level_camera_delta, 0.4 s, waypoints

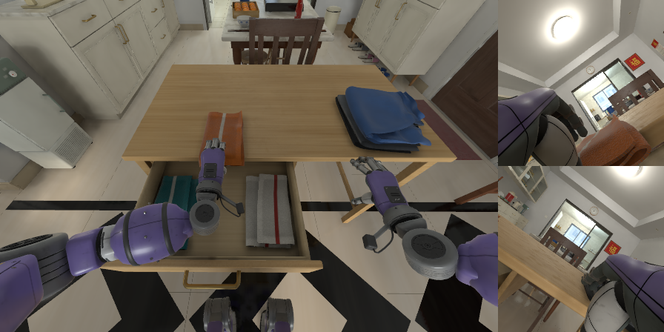R 309 434 255, 1 79 62, 0 -62 79, 96, tips 15 -12 123, 21 105 124, 4 106 125, -12 107 122. L -87 432 356, 0 58 81, 0 81 -58, 63, tips 15 8 124, 21 -69 125, 4 -71 125, -12 -69 122. Base. Head 0 54. Camera 1214, 0 81 58, 100 0 0

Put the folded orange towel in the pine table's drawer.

Rt500500500i500500500m500499500r500500500 L500500496499500500493t500500500i500507500m500508500r499508500 B500500500
